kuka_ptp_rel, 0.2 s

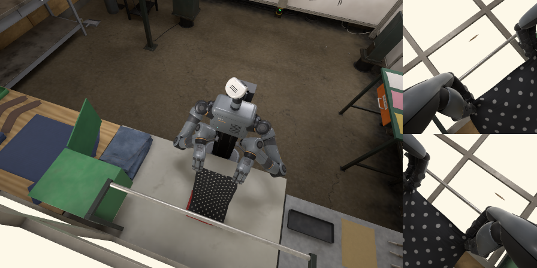R joints 49 22 -22 134 8 -100 36, 540 -66 1251, 59 13 -80, 78 16 60, 0, tips 14 39 123, 24 49 124, 6 51 126, -13 47 121. L joints 47 46 -17 141 24 -97 50, 530 134 1258, 60 -7 -80, -80 8 -60, 0, tips 16 -40 124, 24 -52 125, 6 -50 126, -13 -47 121. Torso joints 642. Base. Camera 927 35 2290, -50 -14 -86, -35 94 5

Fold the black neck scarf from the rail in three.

R: PTP_REL {A1 -1.43, A2 -0.42, A3 -0.72, A4 1.82, A5 0.22, A6 -2.83, A7 0.53}
L: PTP_REL {A1 -1.31, A2 -0.37, A3 -0.13, A4 1.85, A5 1.22, A6 -2.55, A7 0.83}
